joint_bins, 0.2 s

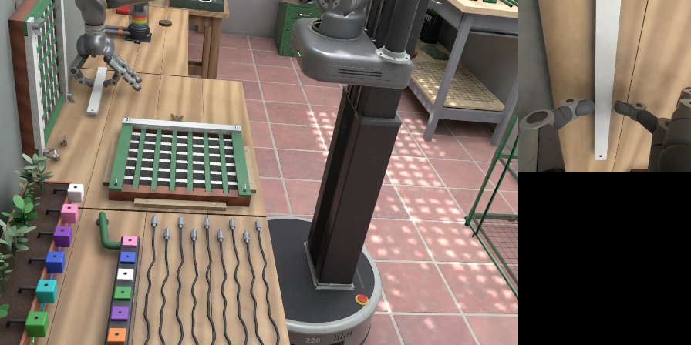R joints 46 97 78 56 -117 93 161, 727 -217 805, -3 0 -100, -100 -3 3, 30, tips 0 -28 158, 30 124 157, 0 26 160, -30 125 157. Torso joints 847. Base. Camera 484 1468 1600, -16 -83 -54, -99 10 13

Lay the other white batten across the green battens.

127 132 129 125 125 126 127 50 128 128 128 128 128 128 128 128 128 128 128 128 130 128 128 128
